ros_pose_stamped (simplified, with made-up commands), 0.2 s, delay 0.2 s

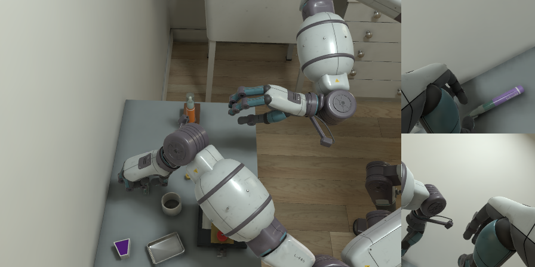R 700 153 185, 85 14 -51, 50 7 86, 31, tips 21 32 153, 30 83 154, 6 84 154. L 922 327 28, 0 -1 -100, -96 -28 0, 15, tips 24 -33 133, 26 -82 135, 9 -54 93. Base. Camera 661 850 1054, 12 -57 -81, -98 -20 0
right_pose: {position: {x: 0.7001, y: 0.1531, z: 0.1855}, orientation: {x: 0.565, y: 0.659, z: 0.381, w: 0.319}}
right_gripper: {position: 0.0310}
right_thumb: {thumb_x: 0.0211, thumb_y: 0.0322, thumb_z: 0.1532}
right_index: {index_x: 0.0297, index_y: 0.0832, index_z: 0.1544}
right_middle: {middle_x: 0.0059, middle_y: 0.0839, middle_z: 0.1544}
left_pose: {position: {x: 0.9219, y: 0.3272, z: 0.0285}, orientation: {x: 0.801, y: -0.599, z: 0.002, w: 0.001}}
left_gripper: {position: 0.0145}
left_thumb: {thumb_x: 0.0238, thumb_y: -0.0334, thumb_z: 0.1330}
left_index: {index_x: 0.0256, index_y: -0.0824, index_z: 0.1354}
left_middle: {middle_x: 0.0085, middle_y: -0.0542, middle_z: 0.0925}
base: {forward: 0.0000, left: 0.0000, turn_left: 0.000}

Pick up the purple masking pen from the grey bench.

right_pose: {position: {x: 0.7002, y: 0.1533, z: 0.1854}, orientation: {x: 0.565, y: 0.659, z: 0.381, w: 0.319}}
right_gripper: {position: 0.0311}
right_thumb: {thumb_x: 0.0217, thumb_y: 0.0320, thumb_z: 0.1537}
right_index: {index_x: 0.0297, index_y: 0.0834, index_z: 0.1544}
right_middle: {middle_x: 0.0059, middle_y: 0.0844, middle_z: 0.1541}
left_pose: {position: {x: 0.9250, y: 0.3280, z: 0.0061}, orientation: {x: 0.782, y: -0.623, z: 0.004, w: -0.002}}
left_thumb: {thumb_x: 0.0238, thumb_y: -0.0332, thumb_z: 0.1330}
left_index: {index_x: 0.0253, index_y: -0.0822, index_z: 0.1354}
left_middle: {middle_x: 0.0085, middle_y: -0.0543, middle_z: 0.0926}
base: {forward: 0.0000, left: -0.0001, turn_left: 0.000}
